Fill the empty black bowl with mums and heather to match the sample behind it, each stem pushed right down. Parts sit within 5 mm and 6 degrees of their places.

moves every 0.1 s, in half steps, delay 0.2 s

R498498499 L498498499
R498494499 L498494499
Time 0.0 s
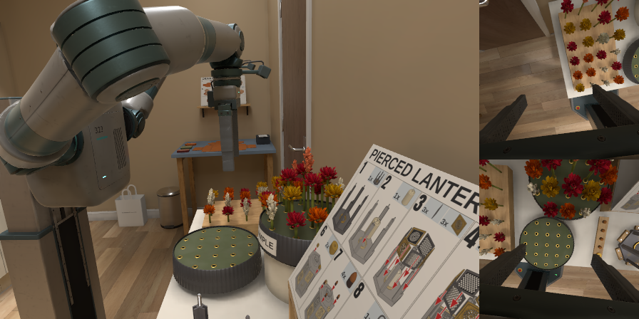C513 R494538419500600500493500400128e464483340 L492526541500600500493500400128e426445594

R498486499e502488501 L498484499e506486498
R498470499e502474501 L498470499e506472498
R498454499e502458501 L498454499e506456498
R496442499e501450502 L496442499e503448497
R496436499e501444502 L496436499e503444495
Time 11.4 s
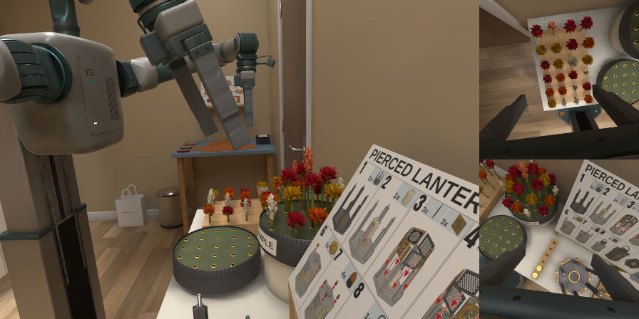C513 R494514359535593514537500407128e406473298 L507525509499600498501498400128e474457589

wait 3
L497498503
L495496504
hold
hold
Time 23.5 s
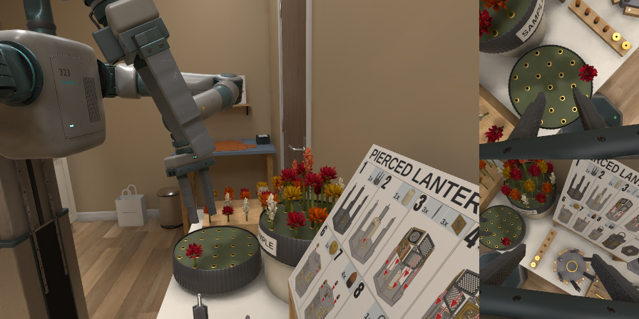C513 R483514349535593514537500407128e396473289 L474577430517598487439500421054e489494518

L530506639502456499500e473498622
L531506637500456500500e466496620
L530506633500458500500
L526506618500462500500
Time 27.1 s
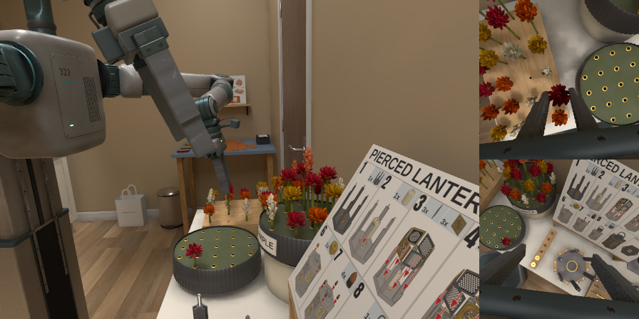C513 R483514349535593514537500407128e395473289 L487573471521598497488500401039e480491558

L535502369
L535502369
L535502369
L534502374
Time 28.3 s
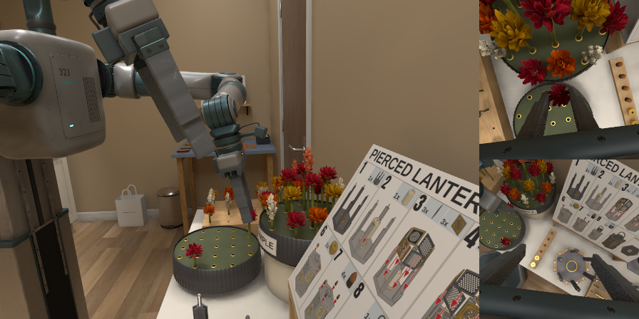C513 R483514349535593514537500407128e395473289 L502574419521598497488500401039e489493505

L498498501
L498506501
L499520502
L499532502
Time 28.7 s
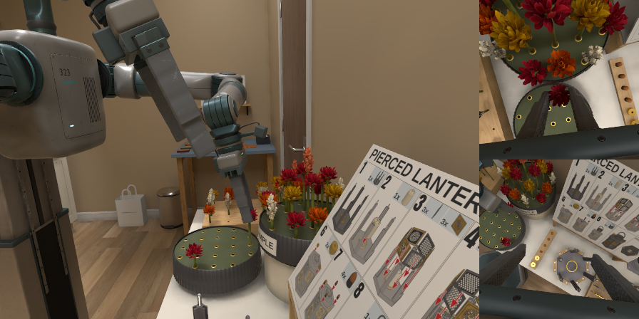C513 R483514349535593514537500407128e395473289 L502574419521598497488500401039e489493505

L499536502
L499542502
L499552502
L499558502
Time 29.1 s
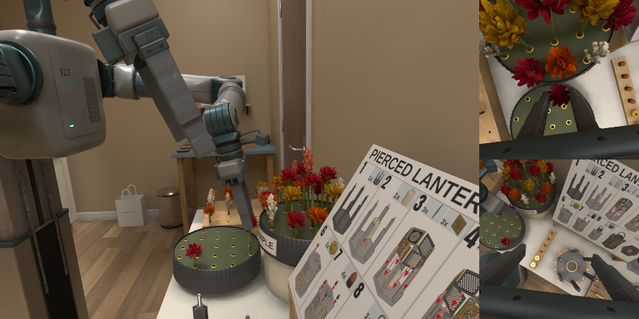C513 R483514349535593514537500407128e395473289 L502579419520598497488500401039e488496505

L499554502
L499538502
L497520503
hold
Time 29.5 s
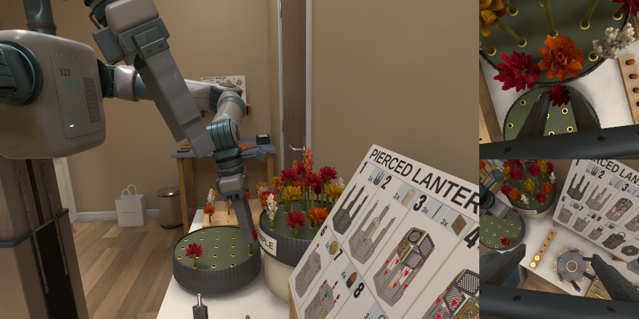C513 R483514349535593514537500407128e395473289 L503589419520598497488500401039e487502504

L499500502
hold
hold
L499500502500500500511
hold
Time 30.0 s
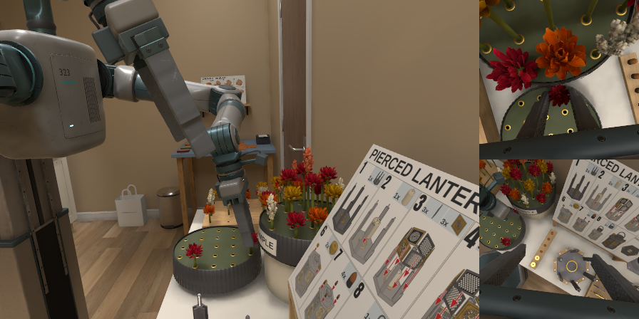C513 R483514349535593514537500407128e395473289 L502590419521598497488500401039e487504504

hold
hold
L497484503e503486495
L497458505
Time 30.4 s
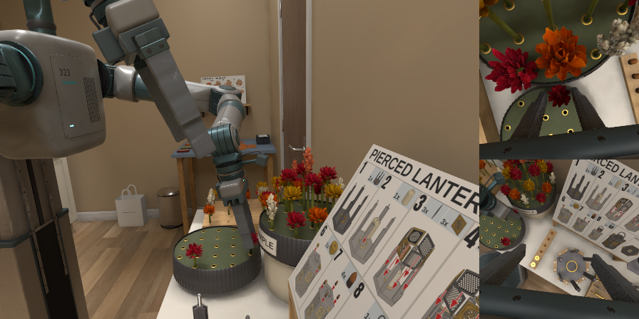C513 R484514349535593514537500407128e395473289 L503590419521598497488500401050e487504504

L498432521500504500500
L496416545500508500500
L497424576500514500500
L497450605500518500500e505456605
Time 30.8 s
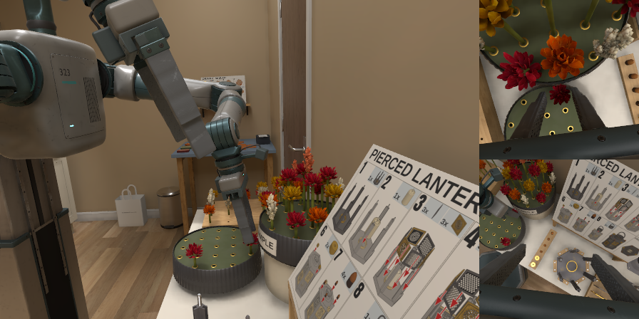C513 R483514349535593514537500407128e395473289 L502585420521598497487500401050e488500505

L497474626500522500504e497468626
L495490635501524502500
L494496637502524501500
L493498635502524501500
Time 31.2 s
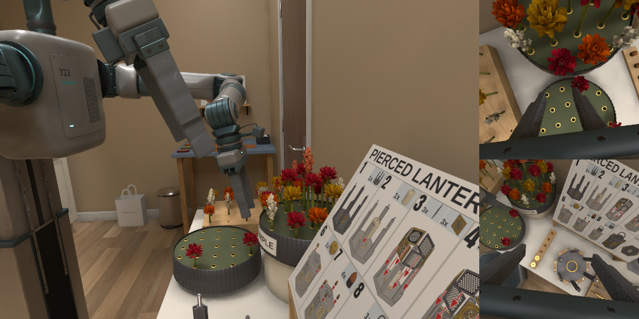C513 R483514349535593514537500407128e395473289 L502575435521598495478500403054e489492522

L493498635502524499500
L495498635500524500500e455484634
L496498637500524500500e448480630
L496498637500524500500
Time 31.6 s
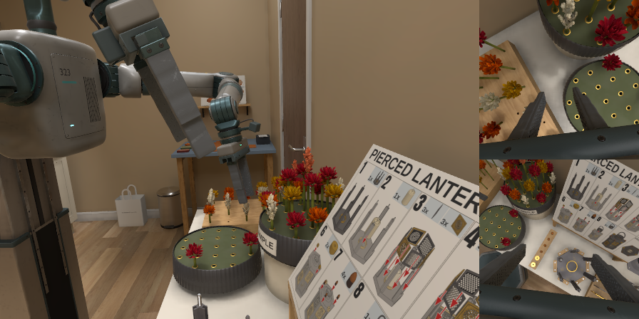C513 R483514349535593514537500407128e395473289 L502575458520598492464500407054e484491546

L496498637501524502500
L494500637501524502500
L493500635500524500500
L493500635502524499500e417484603
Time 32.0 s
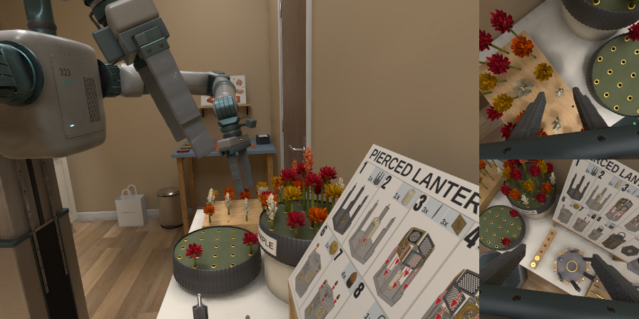C513 R483514349535593514537500407128e395473289 L501575481519598489451500413054e474488569

L495500633502524499500e415482595
L495500628502522499500e416484585
L495502614500520500500
L496504593500516500500
